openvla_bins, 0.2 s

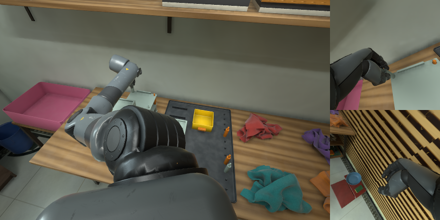R 420 702 -115, -1 69 73, 97 -16 16, 28, tips 17 24 124, 25 69 125, 6 68 125, -13 41 67. L -192 -146 922, -2 68 73, 0 73 -68, 8, tips 18 -35 123, 25 -60 125, 6 -59 124, -14 -43 57. Base. Head 80 45. Camera 749, 0 -70 -71

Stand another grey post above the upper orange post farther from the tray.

128 128 128 128 128 128 73 128 128 128 128 128 128 128 128 128 128 128 128 128 128 127 128 128 128 19 126 141 133 129 118 131 128 121 131 128 128 128 128 128 128 128 128
